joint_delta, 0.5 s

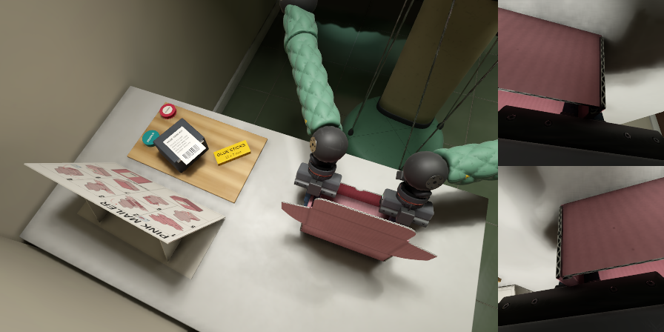R joints 26 25 -46 88 20 -66 33, 810 -128 822, 46 8 -88, -17 99 0, 9. L joints 29 25 -57 91 11 -75 65, 774 89 826, 49 9 -87, -18 98 0, 9. Torso joints 931. Base. Camera 1110 -48 1671, -34 -31 -89, -54 84 -9

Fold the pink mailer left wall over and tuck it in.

R493498500494481525509491 L494490496464488533501499 T498 B500500500
